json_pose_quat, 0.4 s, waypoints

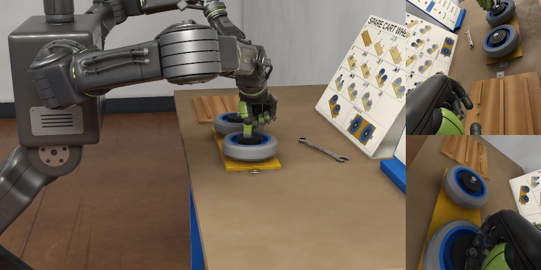R 430 -63 47, 0 0 -100, 34 94 0, 8, tips 17 31 106, 18 64 107, 6 43 74, -10 40 66, -22 39 60. L 425 369 119, -1 -1 -100, -50 86 0, 11, tips 17 -28 106, 17 -66 108, 6 -44 74, -9 -40 66, -21 -39 59. Base. Camera 206 -1455 508, 8 95 -31, 100 -9 -2
{"right": {"position": [0.430, -0.063, 0.047], "rotation": [0.003, 0.174, 0.985, 0.000], "gripper": 0.008, "thumb": [0.017, 0.031, 0.106], "index": [0.018, 0.064, 0.107], "middle": [0.006, 0.043, 0.074], "ring": [-0.010, 0.040, 0.066], "little": [-0.022, 0.039, 0.060]}, "left": {"position": [0.425, 0.369, 0.119], "rotation": [0.005, 0.261, -0.965, 0.003], "gripper": 0.011, "thumb": [0.017, -0.028, 0.106], "index": [0.017, -0.066, 0.108], "middle": [0.006, -0.044, 0.074], "ring": [-0.009, -0.040, 0.066], "little": [-0.021, -0.039, 0.059]}, "base": [0.000, 0.000, 0.000]}

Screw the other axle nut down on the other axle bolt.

{"right": {"position": [0.429, -0.062, 0.047], "rotation": [0.002, -0.183, 0.983, 0.000], "index": [0.018, 0.063, 0.107], "middle": [0.006, 0.043, 0.075], "little": [-0.021, 0.039, 0.060]}, "left": {"position": [0.425, 0.370, 0.119], "gripper": 0.012, "thumb": [0.018, -0.028, 0.107], "index": [0.017, -0.066, 0.107], "middle": [0.006, -0.043, 0.074], "ring": [-0.009, -0.040, 0.065], "little": [-0.022, -0.039, 0.059]}}
